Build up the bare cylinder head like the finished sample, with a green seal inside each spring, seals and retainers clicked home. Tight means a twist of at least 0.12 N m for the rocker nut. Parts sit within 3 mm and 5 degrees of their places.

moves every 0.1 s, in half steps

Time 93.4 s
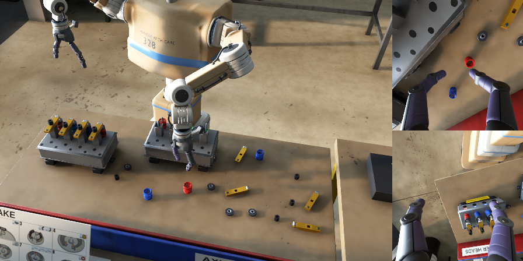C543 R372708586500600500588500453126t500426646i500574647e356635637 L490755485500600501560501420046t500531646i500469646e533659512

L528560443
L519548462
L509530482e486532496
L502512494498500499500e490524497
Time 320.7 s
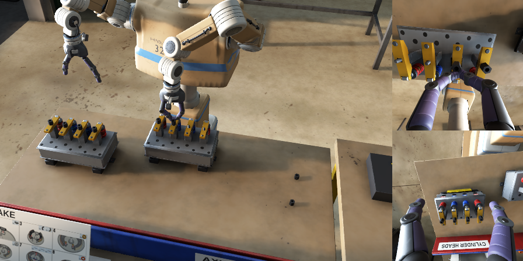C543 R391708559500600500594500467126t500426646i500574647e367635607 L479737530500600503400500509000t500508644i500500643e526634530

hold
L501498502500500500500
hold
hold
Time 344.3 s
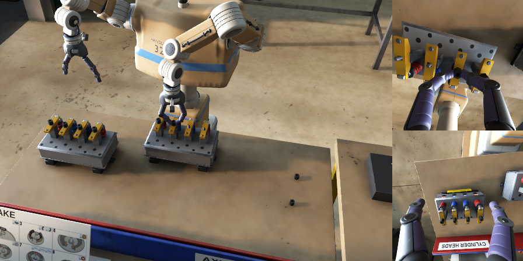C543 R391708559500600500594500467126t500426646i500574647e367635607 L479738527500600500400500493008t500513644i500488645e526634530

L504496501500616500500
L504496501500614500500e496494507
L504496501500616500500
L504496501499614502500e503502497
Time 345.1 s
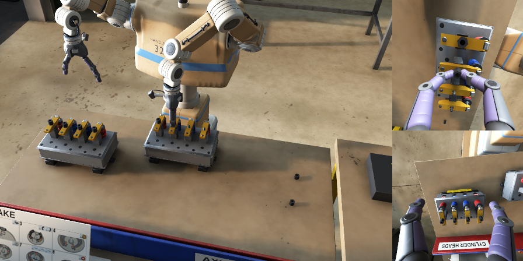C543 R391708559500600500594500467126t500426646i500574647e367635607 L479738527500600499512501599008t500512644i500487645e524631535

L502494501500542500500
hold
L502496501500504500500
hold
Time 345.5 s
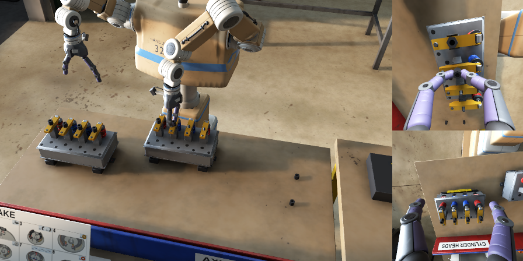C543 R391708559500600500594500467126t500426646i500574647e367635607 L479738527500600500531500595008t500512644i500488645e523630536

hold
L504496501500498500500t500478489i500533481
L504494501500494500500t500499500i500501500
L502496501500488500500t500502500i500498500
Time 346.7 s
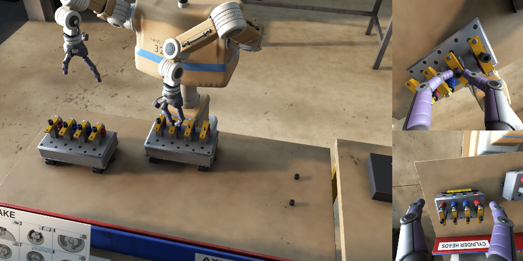C543 R391708559500600500594500467126t500426646i500574647e367635607 L479738527500600500420500560016t500517645i500484645e527635529

L503498503499386502500
L503498503500386500500
L503498503500386500500t500501500
L503498503500384500500t500502500i500499500
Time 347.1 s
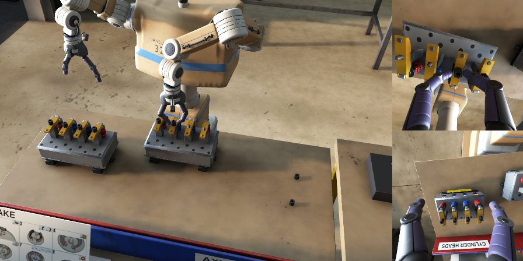C543 R391708559500600500594500467126t500426646i500574647e367635607 L480738527500600500402500481021t500519646i500481646e528639526

L501498502500386500500e501516488
L502498501500384500500
L501498502500388500500
L502498501499388502500
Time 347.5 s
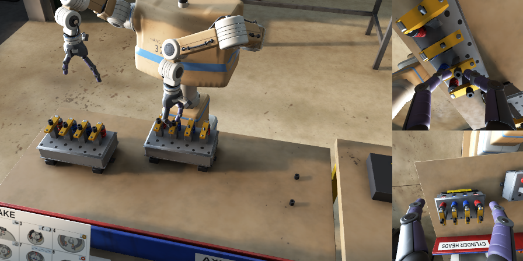C543 R391708559500600500594500467126t500426646i500574647e367635607 L479738527500600500447500415023t500520646i500480646e529642523

L502498501499388502500e503516490
L501498502500388500500i500499500
L503498503500388500500
L501496502500386500500
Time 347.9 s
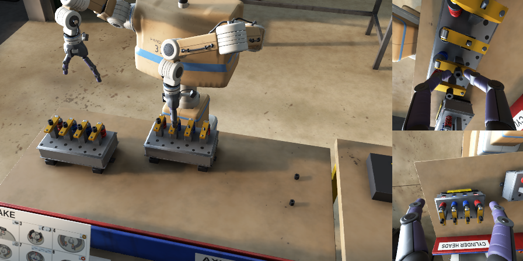C543 R391708559500600500594500467126t500426646i500574647e367635607 L479738527500600499527499404024t500520646i500480646e529646521

L502498501502394501500
L502498501502432501500
L504498501500472500500
hold
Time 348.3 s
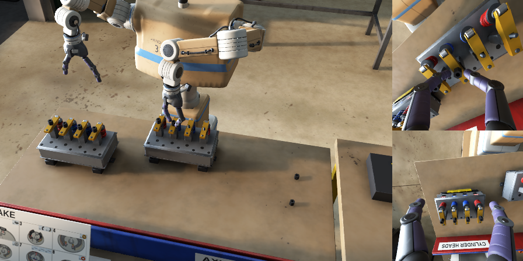C543 R391708559500600500594500467126t500426646i500574647e367635607 L479738527500600500570500429024t500520646i500480646e529649519

hold
Lt500496500i500504500
hold
Li500504500
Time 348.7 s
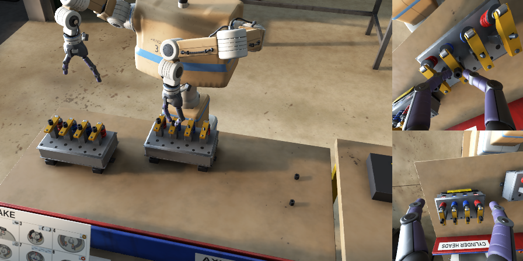C543 R391708559500600500594500467126t500426646i500574647e367635607 L479738527500600500570500429020t500518646i500481646e529649519

Lt500496500i500504500
Li500504500
Lt500501500i500504500
Lt500499500i500501500
Lt500482492i500524488
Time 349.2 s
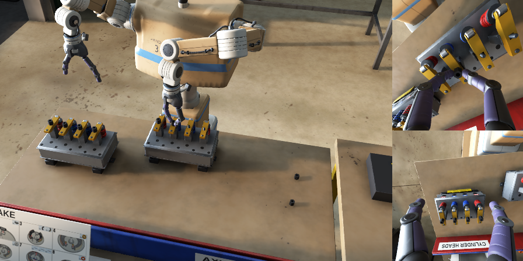C543 R391708559500600500594500467126t500426646i500574647e367635607 L479738527500600500570500429014t500516646i500486647e529649519

Lt500466480i500544469
Lt500458468i500552450
L501498502499504502500t500460469i500552451
L501496502499520502500t500460470e499492504
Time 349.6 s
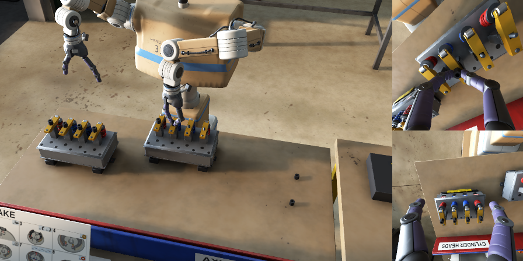C543 R391708559500600500594500467126t500426646i500574647e367635607 L479738527500600500568500427008t500513644i500488645e529649519

L501496502500542500500
L501496502500572500500
L501496502500596500500
L503496503498590499500
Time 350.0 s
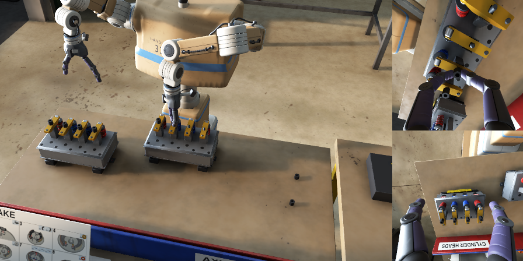C543 R391708559500600500594500467126t500426646i500574647e367635607 L479738527500600500520500402008t500512644i500488645e529647520

L503496505498572499500e495484511
L503496505500560500500
L503496503500556500500
L503496503500556500500
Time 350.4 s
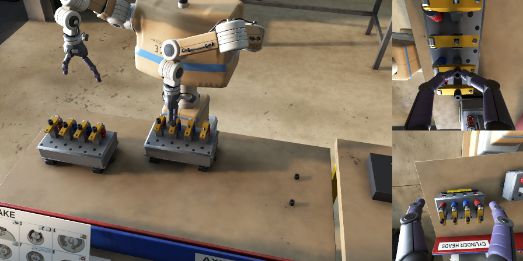C543 R391708559500600500594500467126t500426646i500574647e367635607 L479738527500600500476500403008t500512644i500488645e529644522

L503496505500558500500
L503496503500558500500
L503496503500558500500
L503496503498556499500
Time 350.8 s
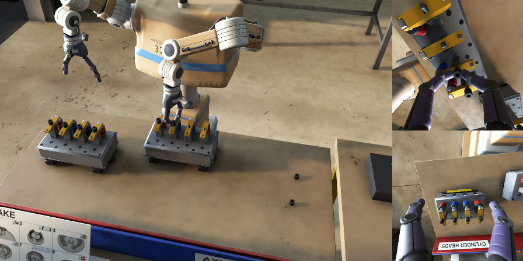C543 R391708559500600500594500467126t500426646i500574647e367635607 L479738527500600500439500421008t500512644i500488645e529642523

L503496503498558499500e495488509
L503496503500558500500
L503496503500556500500
L503496503500558500500
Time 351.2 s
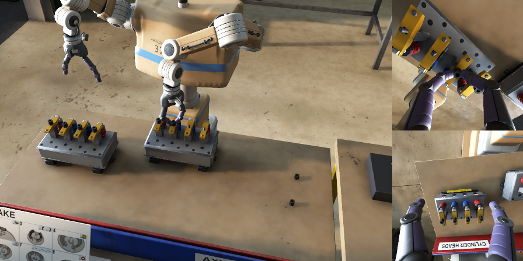C543 R391708559500600500594500467126t500426646i500574647e367635607 L479738527500600499412500453008t500512644i500488645e528640525

L503496503500554500500
L505496504500542500500
L503498503500488500500
hold
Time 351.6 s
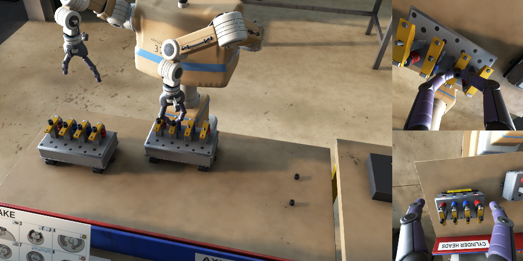C543 R391708559500600500594500467126t500426646i500574647e367635607 L479738527500600500407500463008t500512644i500487645e528640525

hold
hold
hold
L504498501500516500500
L504498501500534500500
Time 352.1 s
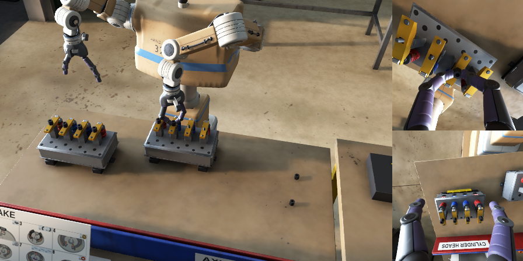C543 R391708559500600500594500467126t500426646i500574647e367635607 L479738527500600500406500466008t500512644i500487645e528640525

L504498501500544500500
L504498501500542500500
L504498501500526500500
L504498501499510502500
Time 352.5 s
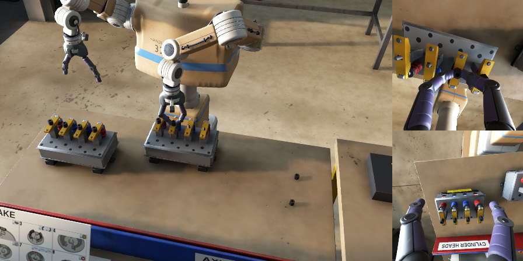C543 R391708559500600500594500467126t500426646i500574647e367635607 L479738527501600500400501493008t500512644i500488645e527639526

hold
hold
L504498501500518500500
L504498501500536500500
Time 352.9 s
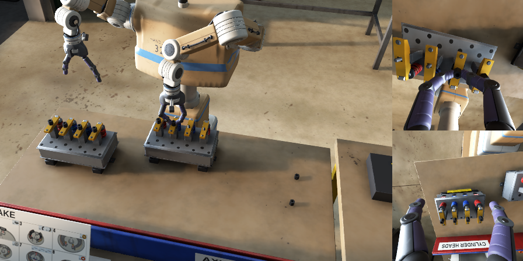C543 R391708559500600500594500467126t500426646i500574647e367635607 L479738527500600500400500498008t500512644i500488645e528639526

L504498501500544500500
L504498501500540500500e493490511
L504498501500526500500
hold
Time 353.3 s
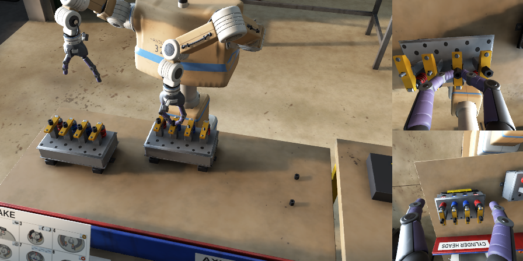C543 R391708559500600500594500467126t500426646i500574647e367635607 L479738527500600500403500524008t500512644i500488645e527637527

hold
L504498501500516500500
L504498501500530500500
L504498501499524502500
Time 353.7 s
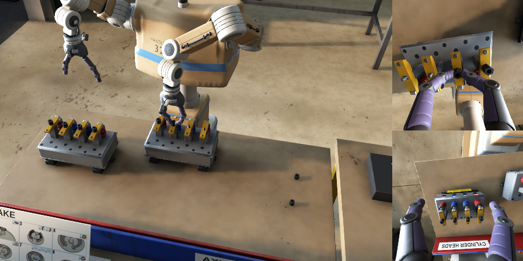C543 R391708559500600500594500467126t500426646i500574647e367635607 L479738527500600500406500534008t500512644i500488645e527637528

hold
hold
L504496501498500499500t500468480i500545466
L504494501498496499500t500488495i500518492
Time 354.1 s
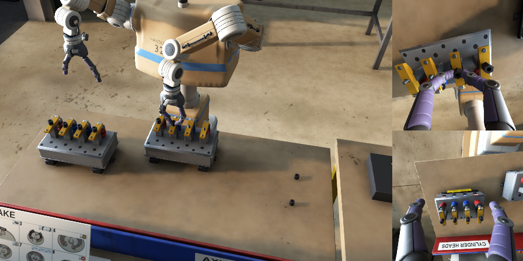C543 R391708559500600500594500467126t500426646i500574647e367635607 L479738527500600500407500537008t500512644i500488645e527636528

L504494501500488500500t500501500i500499500
L504496501500476500500t500503500i500497500
L501496502500450500500t500503500i500496500
L501496502499424502500t500502499
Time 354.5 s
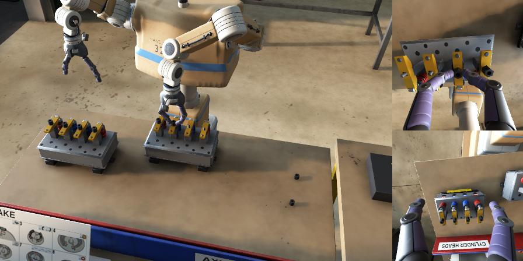C543 R391708559500600500594500467126t500426646i500574647e367635607 L479738526500600499403501524015t500517645i500485646e527637527

L501498502499412502500
L503498503500410500500t500501500i500498500
L503498503500408500500t500501501i500498500
L502498501500414500500t500502501
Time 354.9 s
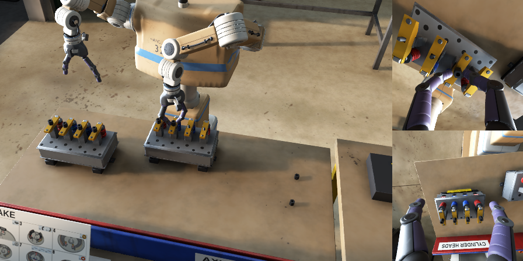C543 R391708559500600500594500467126t500426646i500574647e367635607 L479738527500600499411500454020t500518645i500482646e528641524

L502498501500446500500i500498501e499506496
L502498501500478500500
Lt500501500
hold
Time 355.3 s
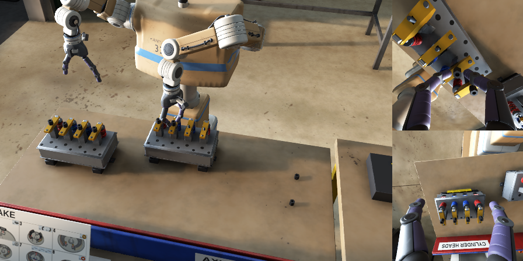C543 R391708559500600500594500467126t500426646i500574647e367635607 L479738527500600500425500433023t500520646i500480647e528641524

L504496501t500504501i500497500
L508486500
L517474498499500502500
L539468494499494502500t500501500
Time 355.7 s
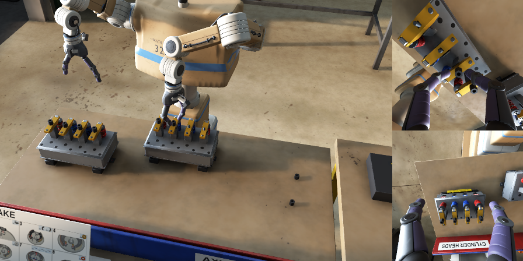C543 R391708559500600500594500467126t500426646i500574647e367635607 L481735526500600499426499433029t500524646i500477647e530640524

L563470488500486500500
L588480481502476501500
L601494478502468501500
L606506475501464498500e594504488
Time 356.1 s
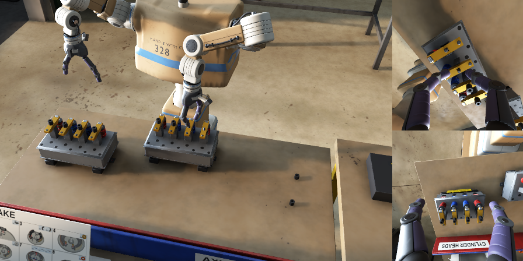C543 R391708559500600500594500467126t500426646i500574647e367635607 L500732522499600500440499420030t500524646i500477647e548638521

L606514475501464498500e591510494
L604522476501464498500e590518496
L602524476500464500500e589524499
L602528476500464500500
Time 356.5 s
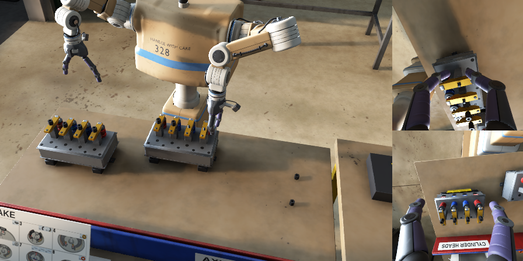C543 R391708559500600500594500467126t500426646i500574647e367635607 L521737516499600500463500407030t500524646i500477647e568641520

L602530476501464498500e592544504
L602534476499464498500e591556508
L601534478499464498500
L599534479499464498500
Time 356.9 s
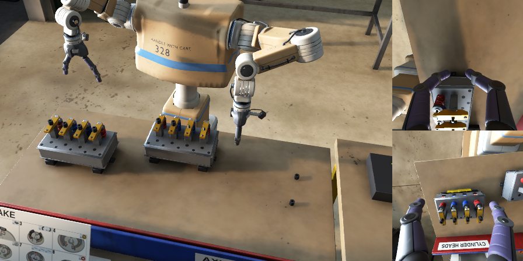C543 R391708559500600500594500467126t500426646i500574647e367635607 L542745511499600500488500401030t500524646i500477647e588651523

L598534477500464500500
L598536477500464500500
L599538477499464498500
L598538477499464498500
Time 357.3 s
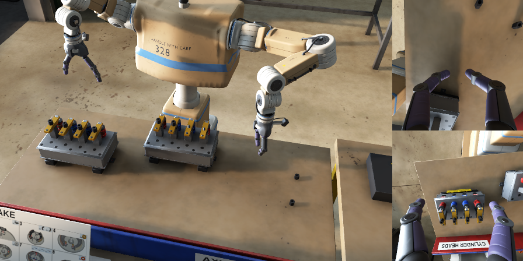C543 R391708559500600500594500467126t500426646i500574647e367635607 L563753505499600500515501401030t500524646i500477647e604662531

L598536477499464498500
L598536477499464498500
L598534477499464498500
L596530476498464499500
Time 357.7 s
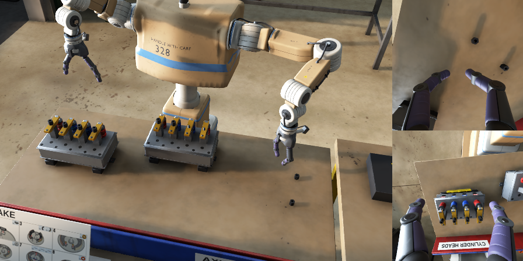C543 R391708559500600500594500467126t500426646i500574647e367635607 L584761500499600501540501408030t500524646i500477647e613671539

L594528476498466499500e519532520
L578520480499472498500e510526509
L556512486499480498500e503512503
L529504491497488497500
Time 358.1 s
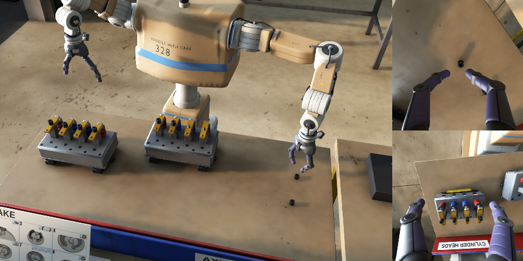C543 R391708559500600500594500467126t500426646i500574647e367635607 L599766496499600500556501417030t500524646i500477647e616676542

L511500497
L502496501
L500496500500500500500
hold
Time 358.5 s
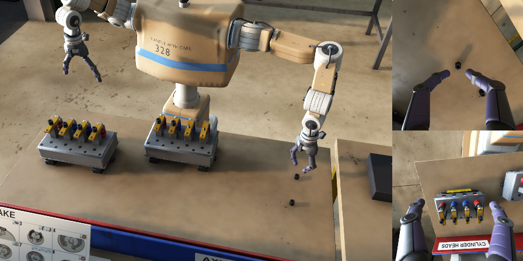C543 R391708559500600500594500467126t500426646i500574647e367635607 L600766496500600500557500418030t500524646i500477647e616676543

hold
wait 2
L495494503
L493494504
hold
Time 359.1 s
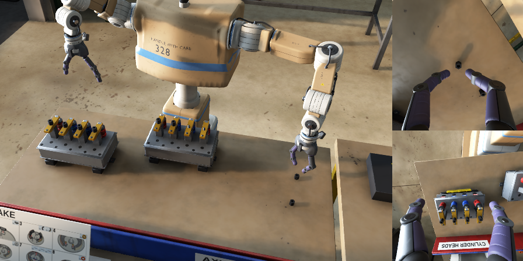C543 R391708559500600500594500467126t500426646i500574647e367635607 L599766496500600500557500418030t500524646i500477647e616676542

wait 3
L499496502
hold
hold
L498512499500504500500
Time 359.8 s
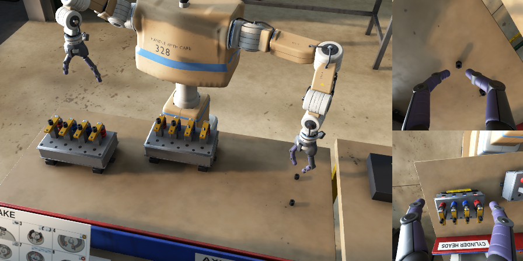C543 R391708559500600500594500467126t500426646i500574647e367635607 L599766496500600500557500418030t500524646i500477647e616676542

L499528496500508500500
L499540496498508499500
L498542499e492516485
L499534504e494518492
